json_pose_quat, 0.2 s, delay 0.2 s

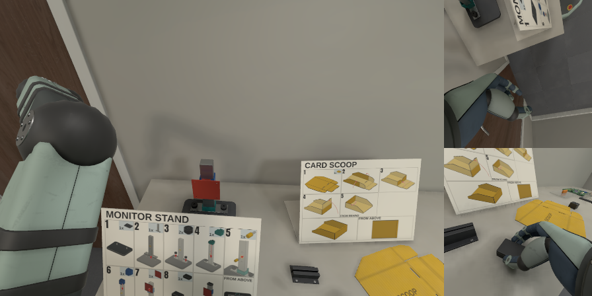R 369 -303 19, 50 40 -77, 62 -79 -1, 29, tips 13 16 104, 20 57 105, 6 58 105, -8 34 54. L 441 510 353, -46 74 -48, -41 31 86, 17, tips 12 -19 105, 13 -60 105, 6 -37 62, -8 -34 55. Base. Head 9 36. Camera 139 13 707, 80 12 -59, 15 -99 0
{"right": {"position": [0.369, -0.303, 0.019], "rotation": [0.116, -0.889, -0.306, -0.320], "gripper": 0.029, "thumb": [0.013, 0.016, 0.104], "index": [0.020, 0.057, 0.105], "middle": [0.006, 0.058, 0.105], "ring": [-0.008, 0.034, 0.054]}, "left": {"position": [0.441, 0.510, 0.353], "rotation": [0.095, 0.312, -0.803, -0.499], "gripper": 0.017, "thumb": [0.012, -0.019, 0.105], "index": [0.013, -0.060, 0.105], "middle": [0.006, -0.037, 0.062], "ring": [-0.008, -0.034, 0.055]}, "base": [0.000, 0.000, 0.000], "head": [0.155, 0.633]}

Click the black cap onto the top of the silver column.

{"right": {"position": [0.369, -0.303, 0.022], "gripper": 0.013, "thumb": [0.015, 0.047, 0.094], "index": [0.018, 0.044, 0.101], "middle": [0.005, 0.041, 0.099], "ring": [-0.008, 0.034, 0.051]}, "left": {"position": [0.440, 0.511, 0.353]}}
